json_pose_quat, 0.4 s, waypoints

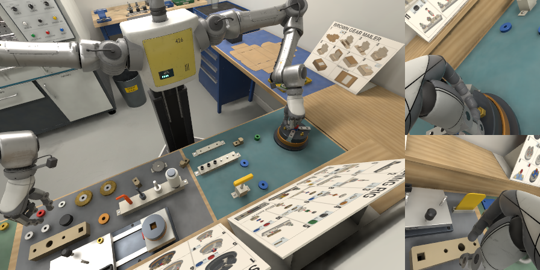R 474 -613 170, 0 1 -100, 71 -70 0, 10, tips 16 33 135, 17 71 136, 7 47 81, -11 43 71. L 540 359 88, 0 0 -100, -91 42 0, 0, tips 18 -43 123, 19 -58 124, 7 -48 68, -11 -47 60. Camera 897 -240 732, -60 27 -75, 47 88 -6
{"right": {"position": [0.474, -0.613, 0.170], "rotation": [0.002, -0.923, -0.384, -0.003], "gripper": 0.010, "thumb": [0.016, 0.033, 0.135], "index": [0.017, 0.071, 0.136], "middle": [0.007, 0.047, 0.081], "ring": [-0.011, 0.043, 0.071]}, "left": {"position": [0.540, 0.359, 0.088], "rotation": [0.000, 0.537, -0.843, -0.003], "gripper": 0.000, "thumb": [0.018, -0.043, 0.123], "index": [0.019, -0.058, 0.124], "middle": [0.007, -0.048, 0.068], "ring": [-0.011, -0.047, 0.060]}}

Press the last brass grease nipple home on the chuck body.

{"right": {"position": [0.474, -0.614, 0.170], "rotation": [0.002, -0.921, -0.389, -0.002], "gripper": 0.012, "thumb": [0.016, 0.033, 0.134], "index": [0.017, 0.072, 0.136]}, "left": {"position": [0.538, 0.359, 0.085], "rotation": [-0.001, 0.537, -0.843, -0.003], "thumb": [0.018, -0.042, 0.123]}}
